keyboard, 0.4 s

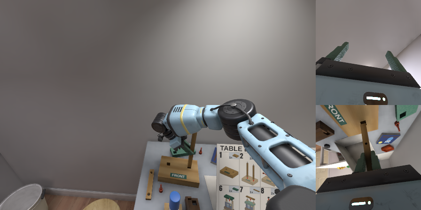R 158 497 472, 69 71 -13, 17 1 99, 17. L -553 -121 389, -26 2 97, -91 33 -25, 110. Base. Camera 655, 0 46 89, 100 0 0

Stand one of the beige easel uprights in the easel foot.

R> f13 w1 q1 x16
